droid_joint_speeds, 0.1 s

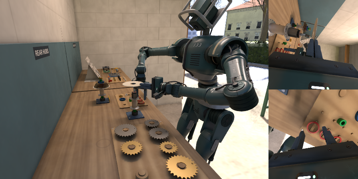R joints 86 47 -108 116 78 -72 26, 384 -181 49, 1 0 -100, 71 -71 0, 55. L joints 59 53 -93 128 -47 -32 18, 436 27 204, 67 -74 -1, 0 -1 100, 1. Torso joints 465. Base. Camera 682 866 453, -22 -93 -30, -97 24 -2

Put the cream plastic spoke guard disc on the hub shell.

[0.00, 0.00, 0.00, 0.00, 0.00, 0.00, 0.00, 0.50, -0.11, 0.01, 0.01, 0.00, -0.19, -0.01, 0.05, 1.00, -0.001, 0.000, 0.000, 0.00]
